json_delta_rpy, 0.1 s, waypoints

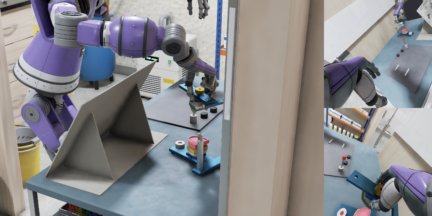R 527 -393 199, 0 1 -100, 76 65 1, 38, tips 15 21 124, 24 74 125, 7 74 126, -10 43 56. L 448 264 293, 0 0 -100, -70 71 0, 58, tips 14 -10 124, 23 -83 126, 6 -83 125, -10 -40 66. Base. Camera 647 -1857 798, -15 90 -40, 99 16 0

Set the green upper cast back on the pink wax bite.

{"right": {"position": {"x": -0.6, "y": -23.6, "z": -11.4}, "rotation": {"roll": -0.1, "pitch": 0.1, "yaw": 5.8}, "grip": 0.24, "thumb": {"thumb_x": 4.0, "thumb_y": 28.0, "thumb_z": -8.0}, "index": {"index_x": -1.6, "index_y": -13.4, "index_z": -2.9}, "middle": {"middle_x": -0.9, "middle_y": -13.9, "middle_z": -5.1}, "ring": {"ring_x": 0.0, "ring_y": 0.0, "ring_z": -0.1}}, "left": {"position": {"x": 0.0, "y": 0.2, "z": -0.1}, "rotation": {"roll": -0.1, "pitch": 0.1, "yaw": -0.5}, "grip": 0.61, "thumb": {"thumb_x": 0.0, "thumb_y": -0.1, "thumb_z": 0.0}, "index": {"index_x": 0.0, "index_y": -0.8, "index_z": 0.0}, "middle": {"middle_x": 0.0, "middle_y": -0.5, "middle_z": 0.9}, "ring": {"ring_x": -0.1, "ring_y": -0.9, "ring_z": -1.2}}, "base": {"forward": 0.1, "left": 0.4, "turn_left": 0.0}}
